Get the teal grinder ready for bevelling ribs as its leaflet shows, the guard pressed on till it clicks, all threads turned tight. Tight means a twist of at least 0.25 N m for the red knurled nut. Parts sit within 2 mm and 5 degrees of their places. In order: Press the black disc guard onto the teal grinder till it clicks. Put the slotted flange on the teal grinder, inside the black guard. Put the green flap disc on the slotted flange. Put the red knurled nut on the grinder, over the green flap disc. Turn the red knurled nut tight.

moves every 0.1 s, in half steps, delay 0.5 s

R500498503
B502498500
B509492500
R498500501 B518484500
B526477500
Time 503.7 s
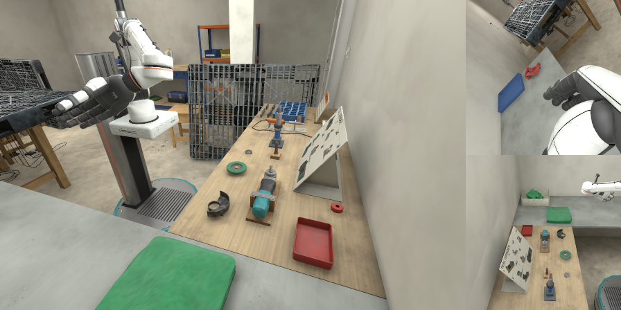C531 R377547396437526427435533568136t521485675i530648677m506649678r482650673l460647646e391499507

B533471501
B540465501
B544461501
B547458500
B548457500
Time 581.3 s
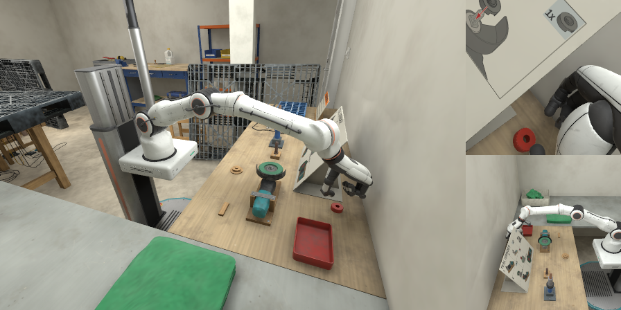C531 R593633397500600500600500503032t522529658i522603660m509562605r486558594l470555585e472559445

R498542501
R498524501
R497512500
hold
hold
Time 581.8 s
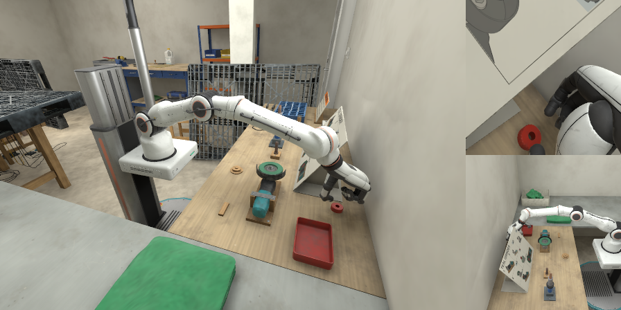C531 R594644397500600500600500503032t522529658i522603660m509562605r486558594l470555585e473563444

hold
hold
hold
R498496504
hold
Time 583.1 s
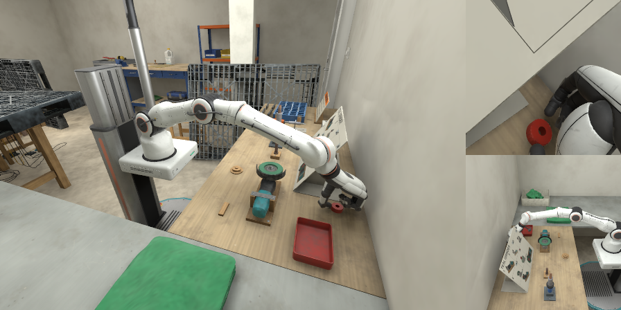C531 R593648397500600500600500503032t522529658i522603660m509562605r486558594l470555585e474563444

R498508501
R498508501
R498498501i500501500
Rt500501500
hold
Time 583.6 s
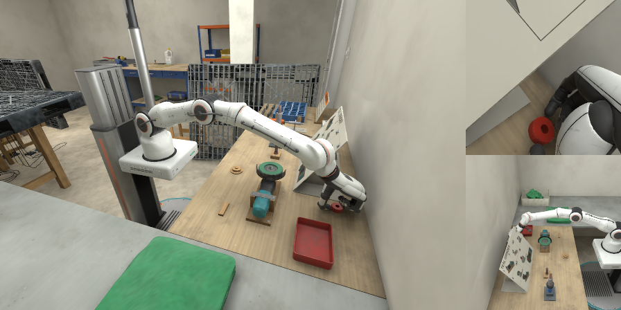C531 R593650397500600500600500503032t522529658i522603660m509562605r486558594l470555585e474564444

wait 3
Rt501505496i501496496
Ri501495496
Ri501496498
R497496500i500495500
Rt500501500i500495500
Rt501503500i501495500
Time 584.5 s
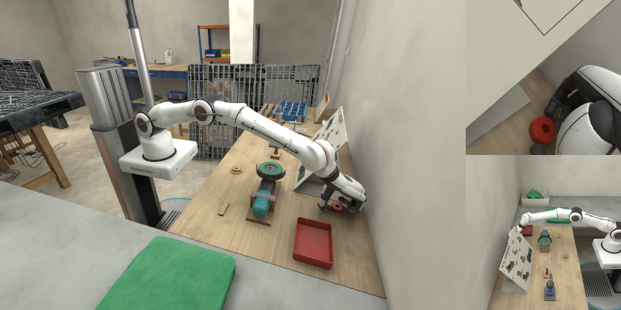C531 R593650397500600500600500503031t523530658i523603660m509562605r486558594l470555585e474564444

R498498501t501505500i501495500
Rt500501500i500499500
Rt500502499i500498499m500500499r500500499l500500499
Rt500505498i501495497m500500496r500500496l501500496
Rt500507498i501493497m500500495
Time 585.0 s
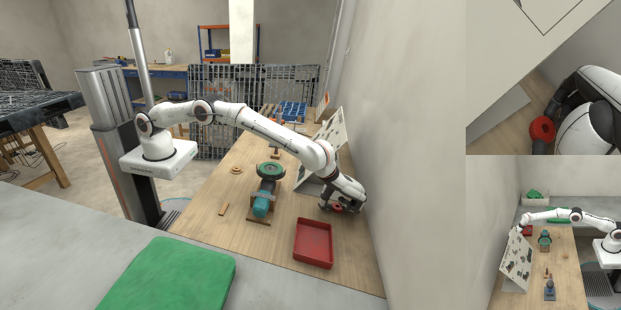C531 R593650397500600500600500503022t523535654i524595656m509562605r486558594l470555585e474564444

Rm500500495r500500496l501501496
Rt501508498i501492498m500500496r500500496l501501496
Rm500500496r500500496
R498496501m500500496r500501496l500501497
R498492501m500500496r500501496l500501497
R498484501m500500496r500501496l500501497
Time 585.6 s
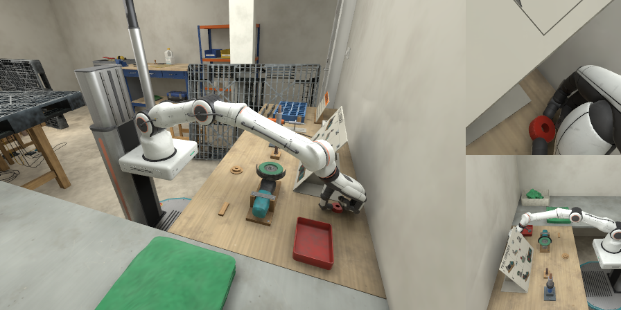C531 R593650397500600500600500503019t524537654i524593656m509562601r486557590l470556581e474564444

R497476500m500500496r500501496l500501497
R492472496500498500500
R476468486500494500500m500501497r499502498l500501498
R459464474500488500500
R441460463500484500500
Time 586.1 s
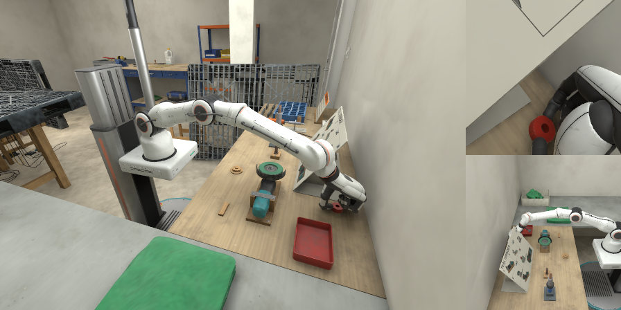C531 R593650397500600500600500503018t524538654i524592657m509562594r486558584l470558575e474564444

R426460457501484502500
R417460454501484502500
R412460455501482502500
R409462461501482502500
R407464467503482503500
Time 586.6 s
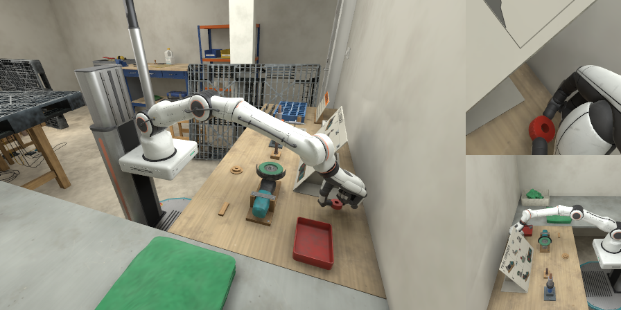C531 R587642393501600499600500509019t524538654i524592657m509563589r486560580l469559572e469557442

R401464477503480503500
R400464491503480503500
R404462511503478503500
R411464536503476503500
R424468562501476504500
